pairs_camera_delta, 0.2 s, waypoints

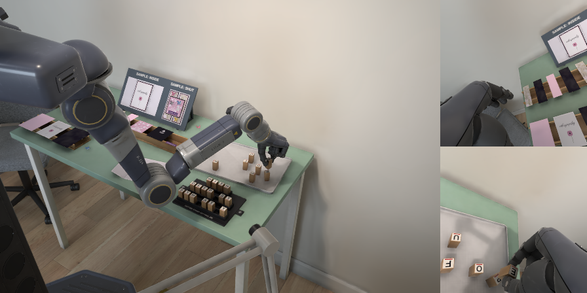R 154 45 1200, 1 82 57, 80 -34 49, 3, tips 15 33 124, 16 59 125, 7 44 64, -10 41 57, -21 40 52. L -680 -302 1274, 0 82 57, -30 54 -78, 96, tips 15 12 123, 21 -106 124, 4 -106 125, -13 -107 122, -28 -104 102. Base. Camera 801, 0 -82 -57

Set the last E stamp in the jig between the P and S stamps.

R: position x=-18 y=+3 z=-11 rotation rx=-0.1 ry=+13.7 rz=+10.1 grip=-3 thumb thumb_x=+2 thumb_y=+12 thumb_z=-4 index index_x=+1 index_y=-10 index_z=-3 middle middle_x=+0 middle_y=+1 middle_z=-2 ring ring_x=+0 ring_y=+0 ring_z=+0 little little_x=+0 little_y=+1 little_z=-1 | L: position x=+0 y=+0 z=+0 rotation rx=+0.1 ry=+0.0 rz=+0.0 | base forward=+0 left=+0 turn_left=+0.0
